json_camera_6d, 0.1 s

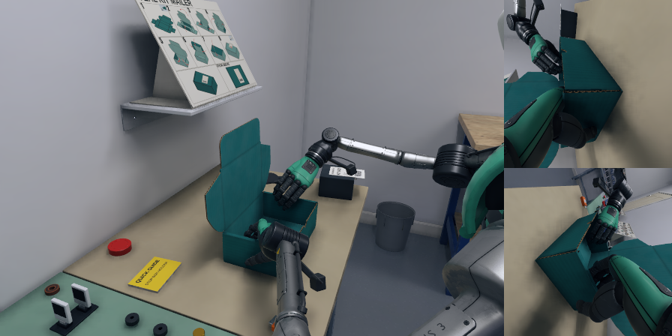R 100 97 1005, -55 75 37, -33 22 -92, 34, tips 15 23 125, 21 73 125, 4 71 126, -13 70 121, -27 73 109. L 2 208 813, -58 56 59, -44 39 -81, 5, tips 15 -34 124, 21 -54 125, 3 -54 125, -13 -54 122, -28 -55 109. Base. Camera 521, 1 -93 -37
{"right": {"position": [0.100, 0.097, 1.005], "rotation": [0.771, 0.625, -0.126, -0.325, 0.216, -0.921], "gripper": 0.034, "thumb": [0.015, 0.023, 0.125], "index": [0.021, 0.073, 0.125], "middle": [0.004, 0.071, 0.126], "ring": [-0.013, 0.070, 0.121], "little": [-0.027, 0.073, 0.109]}, "left": {"position": [0.002, 0.208, 0.813], "rotation": [0.683, 0.731, -0.018, -0.440, 0.391, -0.809], "gripper": 0.005, "thumb": [0.015, -0.034, 0.124], "index": [0.021, -0.054, 0.125], "middle": [0.003, -0.054, 0.125], "ring": [-0.013, -0.054, 0.122], "little": [-0.028, -0.055, 0.109]}, "base": [0.000, 0.000, 0.000]}

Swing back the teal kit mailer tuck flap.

{"right": {"position": [0.101, 0.046, 0.978], "rotation": [0.790, 0.555, -0.263, -0.400, 0.141, -0.906], "gripper": 0.035, "thumb": [0.015, 0.023, 0.125], "index": [0.021, 0.072, 0.125], "middle": [0.004, 0.072, 0.126], "ring": [-0.013, 0.072, 0.121], "little": [-0.028, 0.074, 0.110]}, "left": {"position": [0.001, 0.212, 0.814], "rotation": [0.674, 0.738, -0.009, -0.440, 0.391, -0.808], "gripper": 0.000, "thumb": [0.016, -0.048, 0.120], "index": [0.020, -0.048, 0.123], "middle": [0.004, -0.052, 0.124], "ring": [-0.012, -0.051, 0.120], "little": [-0.028, -0.054, 0.109]}, "base": [0.000, 0.000, 0.000]}
